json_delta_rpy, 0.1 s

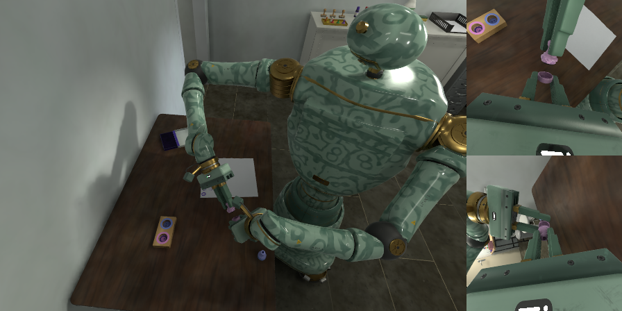R 445 -203 147, 26 74 -62, 26 -67 -69, 14. L 459 -155 109, -21 -58 -79, -94 34 0, 26. Base. Camera 778 32 816, -56 -38 -73, -58 81 3

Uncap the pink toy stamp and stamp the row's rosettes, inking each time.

{"right": {"position": {"x": -4.5, "y": -10.3, "z": 1.5}, "grip": 0.00}, "left": {"grip": 0.00}}
